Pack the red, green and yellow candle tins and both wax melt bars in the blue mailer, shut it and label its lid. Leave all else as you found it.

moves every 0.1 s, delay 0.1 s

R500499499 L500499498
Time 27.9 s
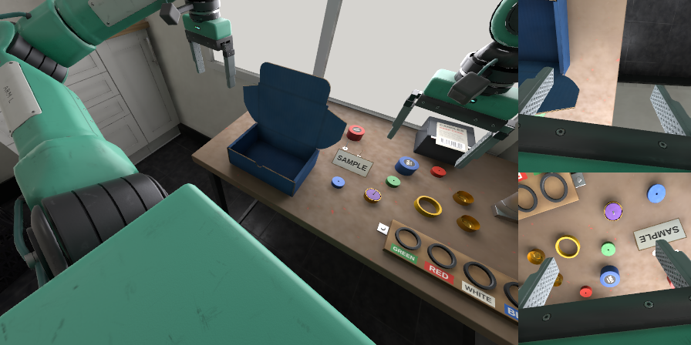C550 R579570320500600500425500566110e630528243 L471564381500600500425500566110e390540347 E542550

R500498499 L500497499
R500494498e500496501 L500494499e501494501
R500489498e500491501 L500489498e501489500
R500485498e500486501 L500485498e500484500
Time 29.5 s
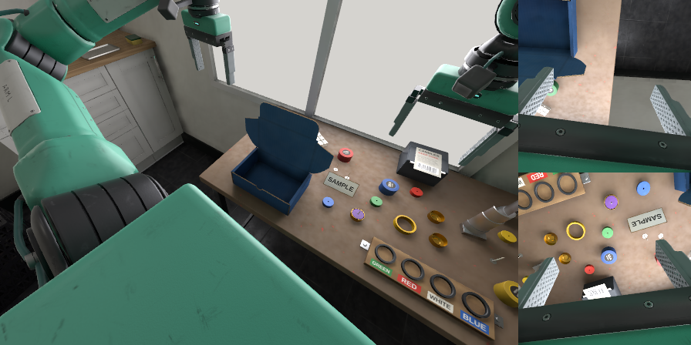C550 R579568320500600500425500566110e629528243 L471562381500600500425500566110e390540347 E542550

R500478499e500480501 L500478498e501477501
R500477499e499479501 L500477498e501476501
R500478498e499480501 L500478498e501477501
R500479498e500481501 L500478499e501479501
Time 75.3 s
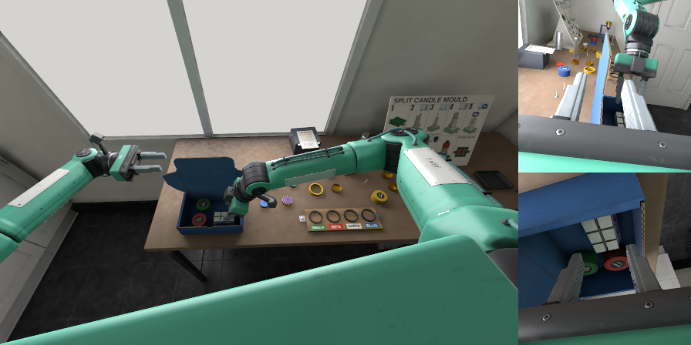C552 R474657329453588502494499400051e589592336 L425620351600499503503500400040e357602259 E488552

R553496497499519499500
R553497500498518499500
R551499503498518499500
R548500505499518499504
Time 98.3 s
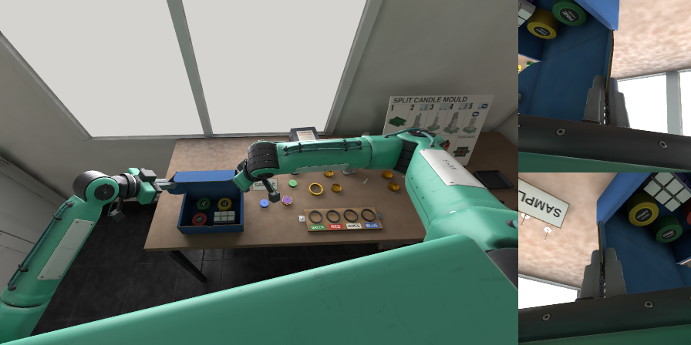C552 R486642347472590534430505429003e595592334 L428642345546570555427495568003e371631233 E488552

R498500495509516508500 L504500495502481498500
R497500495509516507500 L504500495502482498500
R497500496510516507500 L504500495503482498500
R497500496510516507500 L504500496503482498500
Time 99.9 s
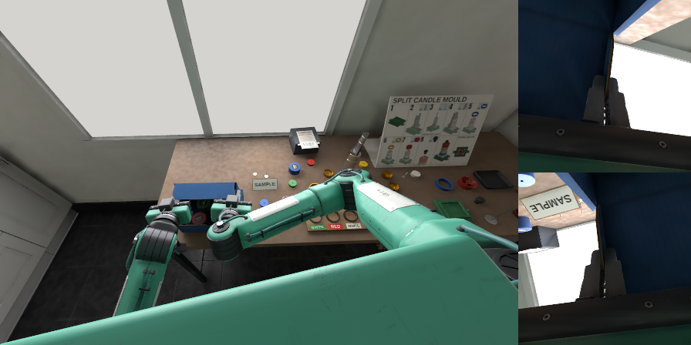C552 R481645340503542591400496505003e566620325 L433646337489539591401504487003e419654204 E488552

R503512490519500500500e500525478 L501508491517500501500
R502511492517501500500e499520482 L501508492515500500500
R502510493514501500500e499514486 L500507494512499500500
R502508495510500500500e500511488 L500505496509499500500
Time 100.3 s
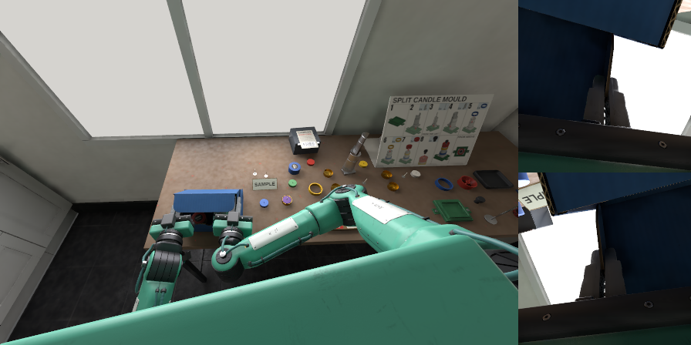C552 R481649336503517598400493504003e565628318 L433650334489516598401506488003e429652189 E488552

R502506497506500500500e502509490 L500503497505499500500
L500501498
L500500499500500499500
hold
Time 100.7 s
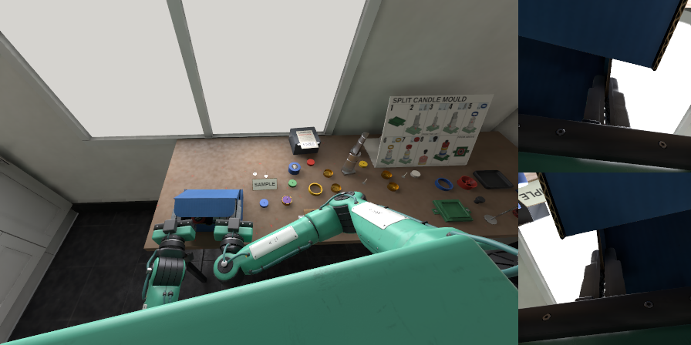C552 R481651335502509600400492503003e565632314 L433651333489508599401506488003e439651186 E488552

hold
L500499499500499500526
hold
hold
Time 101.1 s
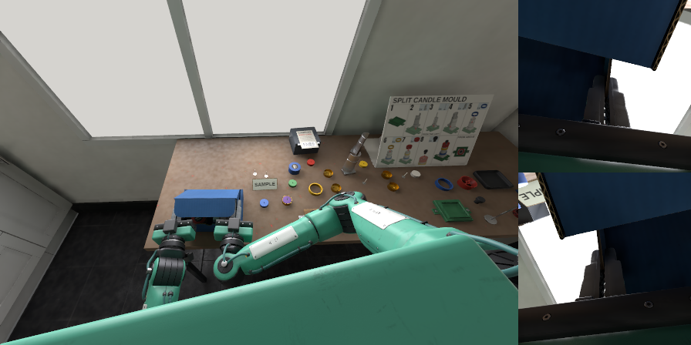C552 R481651335503509600400492503003e565632314 L433652333489508599401506488013e440651186 E488552

hold
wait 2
L501499498
L502498491
L502498482499501500500
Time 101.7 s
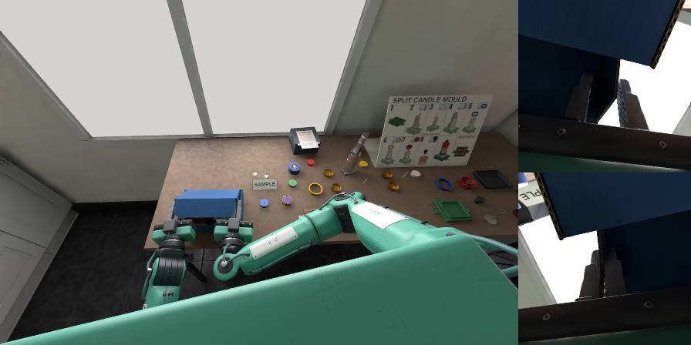C552 R481651335503509600400492503003e565632314 L433652333488508599401507488029e440651186 E488552

L499498474498502502500
L495498472497504505503
L490499480495506509500
L486501491493508512500
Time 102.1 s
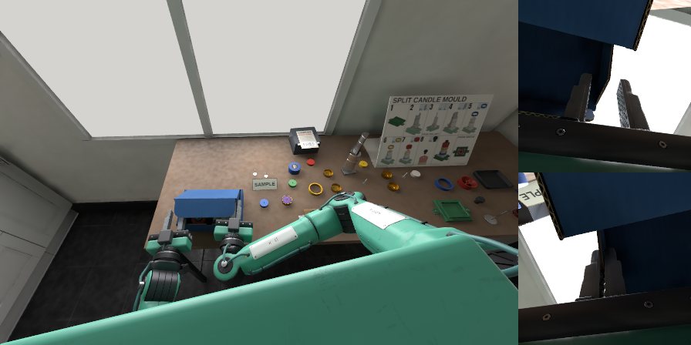C552 R481651335503509600400492503003e565632314 L432651323491511599400503491032e434646176 E488552

L483502497492510513500
L484501499492510513504
L485499500491510514500
L489497500491510514500
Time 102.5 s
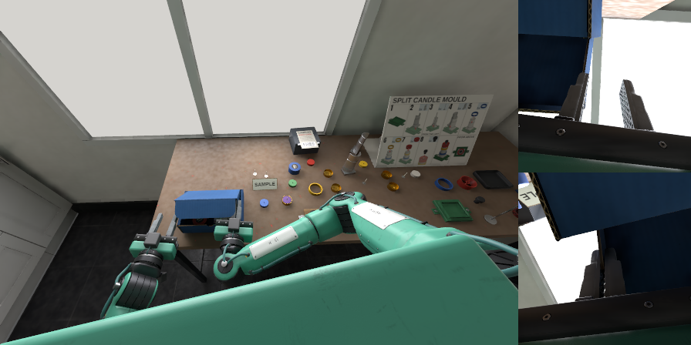C552 R482651335503509600400492504003e565632314 L426651321501521598401484505036e403640177 E488552

L493494501491511514500
L497493501492510513503
L498492501492510514500
L499491500491510514500
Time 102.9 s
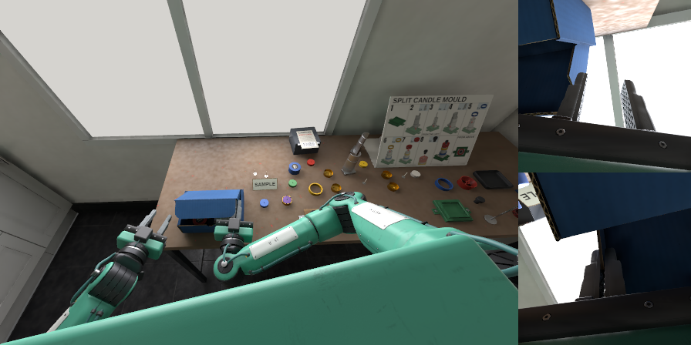C552 R482651335503509600400492504003e565632314 L422649322510535593408467523039e375627188 E488552

L501490501491510513500
L502489501491510514503
L502488501491510514500
L502488501492510513500
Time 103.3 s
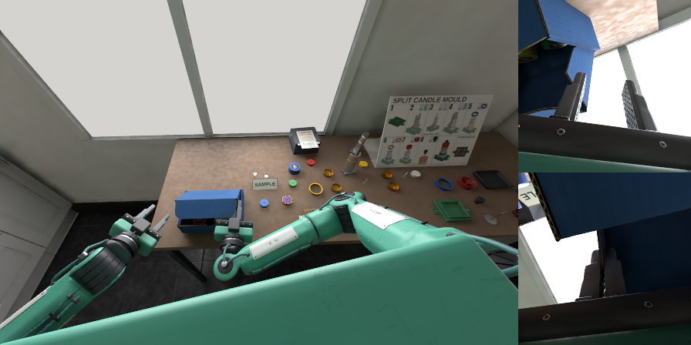C552 R482651335503509600400492504003e565632314 L422645322515549586422453540042e357613202 E488552

L502488501492511513500
L502488501491511514503
L503489501491510514500
L504489501492510514500
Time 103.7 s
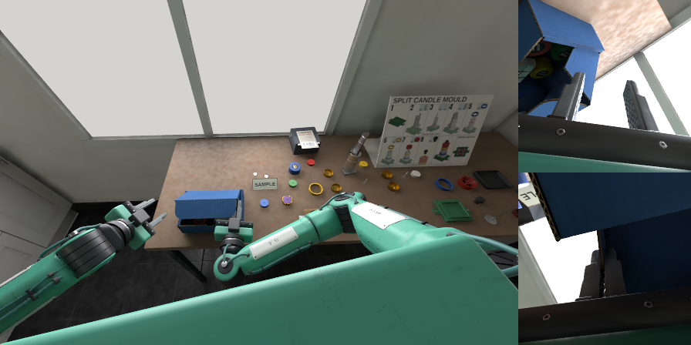C552 R482651335503509600400492504003e565632314 L422640323516563576439445558045e349603214 E488552

L505490501492510514500
L506491502492510513506
L512490504491510513500
L519489506491510514504
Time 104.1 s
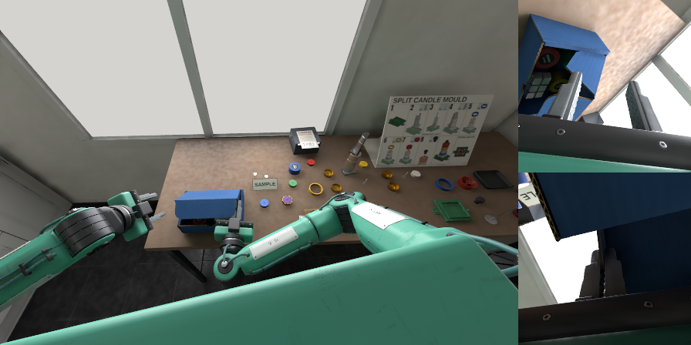C552 R482651335503509600400492504003e565632314 L424636324513574566461443572051e348602225 E488552

L530491508492510514500
L538495509492510514505
L540499509492509514500
L537503507493509513500
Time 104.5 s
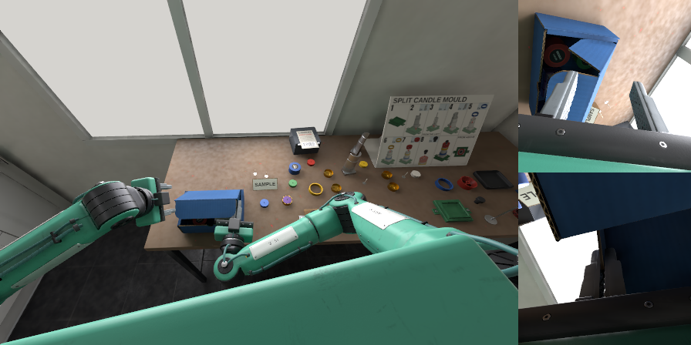C552 R482651335503509600400492504003e566632314 L435633327506584554484448584060e358610249 E488552

L530509504495506508500
L521513502498502503500
L512512500
L507509500500500500500
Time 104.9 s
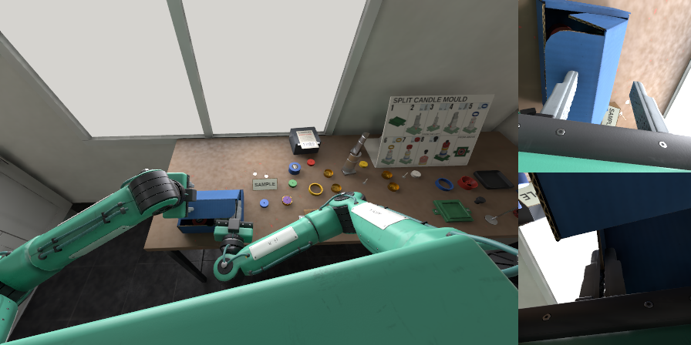C552 R482651334503509600400492504003e565632314 L448637330499588547498453588060e369616264 E488552

L504505500
hold
R500500500499500500500
hold
R500500500499500500526 L501501500
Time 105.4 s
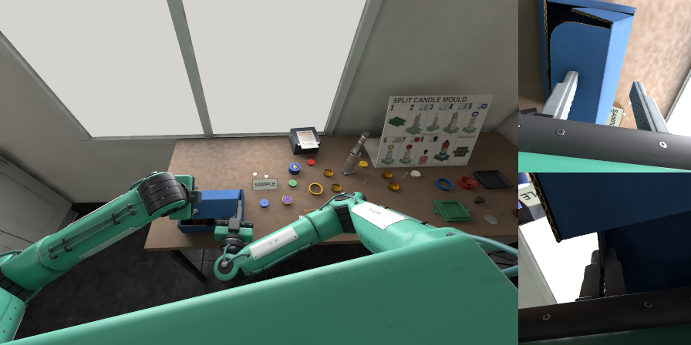C552 R482651335503508600400493504003e565632314 L449639330499589546498454589060e371617265 E488552

Re502503497
R500499499500500500500
Re503504495
R501498497
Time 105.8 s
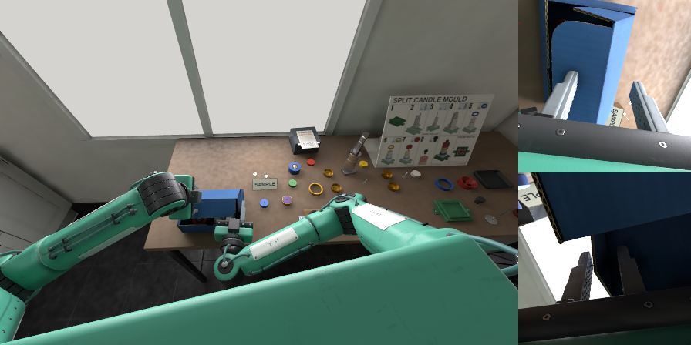C552 R482651334503508600400493504028e566632313 L449639330499589546498454589059e371617265 E488552

R501498490e502508490
R501498481e503514482
R505499472497499501500e510520472
R510502468494498502504e518523465
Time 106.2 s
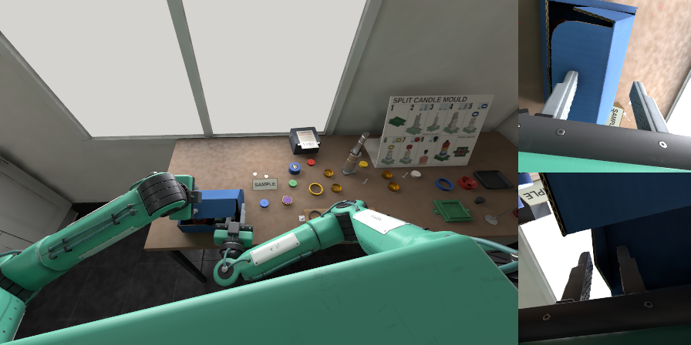C552 R482651330503508600400493504029e567636308 L450639330499589546498454589060e371617265 E488552

R518507476489497502500e531519463
R524510489485496502503e541512466
R523507504482495503500e543506472
R518502514482495503504e535498486
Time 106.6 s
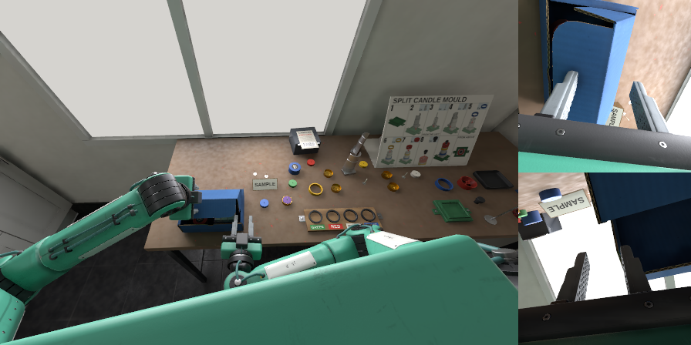C552 R489654321498524597400491501036e579644293 L450640330499589547498453588060e371617265 E488552

R512499518482495503500
R507498518483495503503
R505497519483495503500
R505495521482495503503
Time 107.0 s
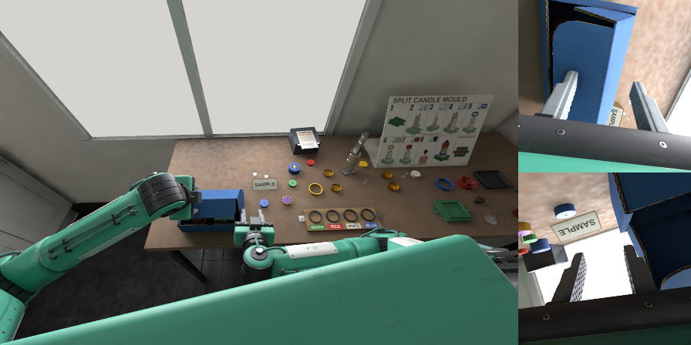C552 R494654328490549587401486497043e591642291 L449640330499589546498454589060e370617265 E488552

R504493523482495503500e512484520
R503493524483495503504e510483522
R500494524482495503500e506484521
R498495522482495502503
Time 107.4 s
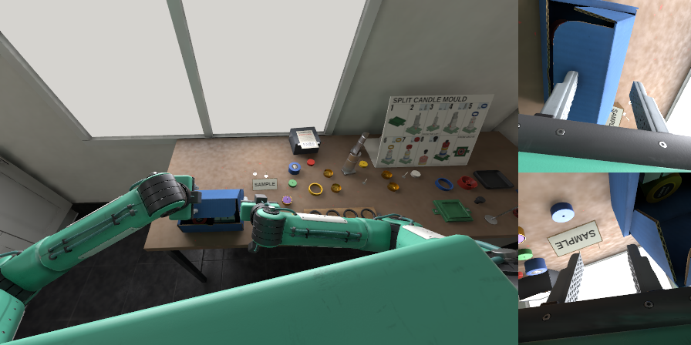C552 R495651338481569570402480494050e596635298 L449639330499589546498454589060e370617265 E488552

R494496520482495502500
R492498518482495503503
R489500517482495503500
R485500515482495503503
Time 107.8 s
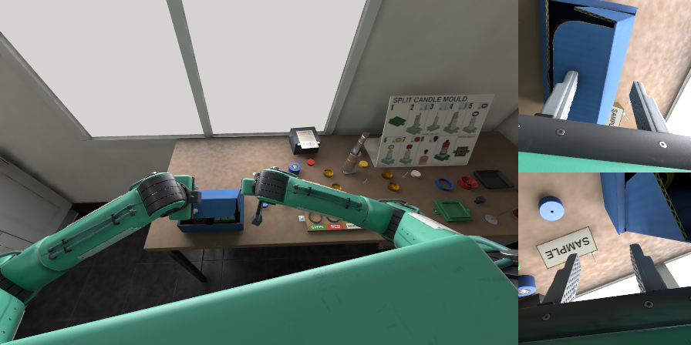C552 R493650348474584548404475493056e595630306 L449639330499589546498453589059e370617265 E488552

R481501513482495503500
R479503511482495503504
R476505510482495503500
R474506509483495503503
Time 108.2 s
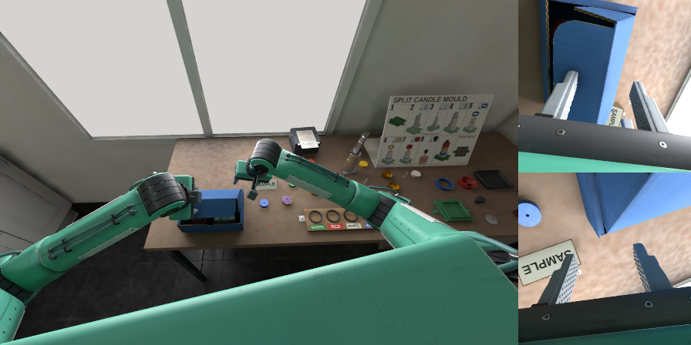C552 R485651354468592521405468493063e587628312 L449639330499589546498454589060e370617264 E488552

R472507507483495503500
R472506506483495503503
R472507506482495503500
R474509505483496503500
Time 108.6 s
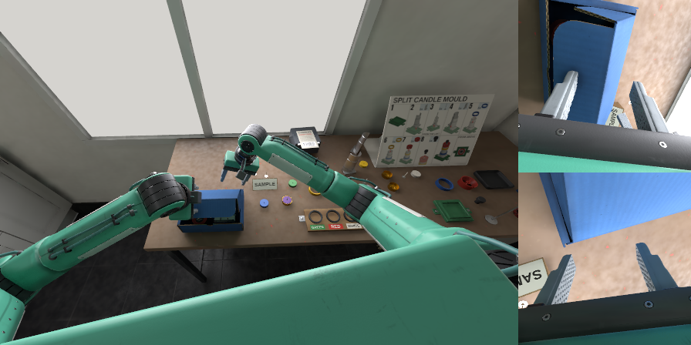C552 R474654358463593494407463495069e573627317 L450639329499589546498454589059e370617264 E488552

R476513504488497502500
R476517502493498501500
R478522499497499500500
R482525496
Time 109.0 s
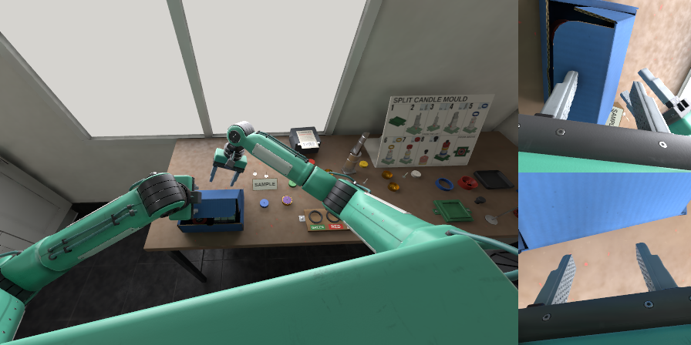C552 R462660360461588474409459498069e559625320 L450639329499589546498454589060e371617264 E488552

R489521492
R495514490e498503496
R498507491
R500503493
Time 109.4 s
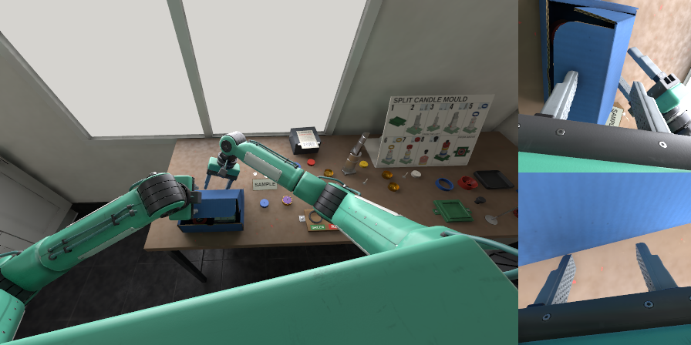C552 R457669357461588473409460498069e554627318 L450639329499589547498453588060e371617264 E488552

hold
hold
hold
L501500500500500500494
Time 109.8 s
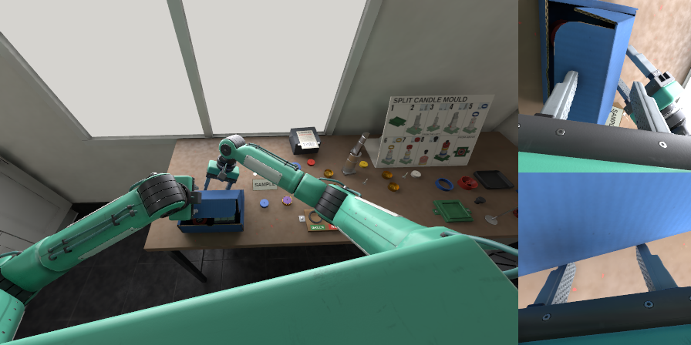C552 R456670356461588474409460498069e555628317 L450639329499589546498454589060e371617264 E488552

hold
L501499499500500500494
L501499499
L501500500501500500495
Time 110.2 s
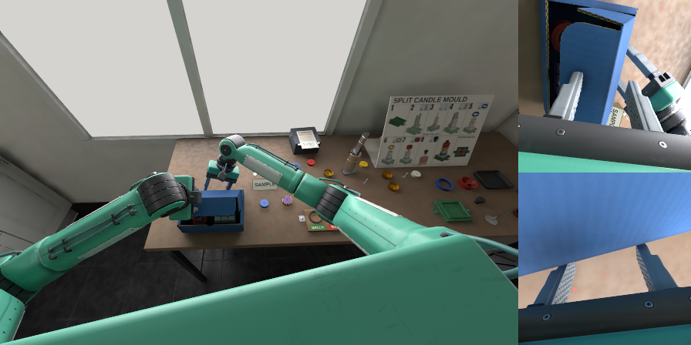C552 R456670356461588474409460498069e555628317 L450639329499589546498454589049e371617264 E488552

L501500500
L501501499
L502505499
L503510499
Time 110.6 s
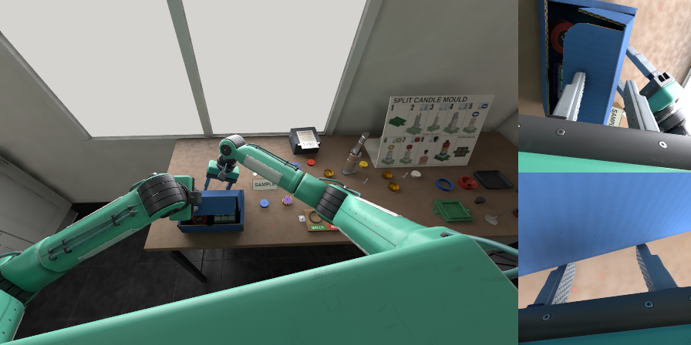C552 R456670356461588474409460498069e555628317 L450640329499588547498453588044e371617264 E488552

L504515500
L504518500
L503520500
L502520500
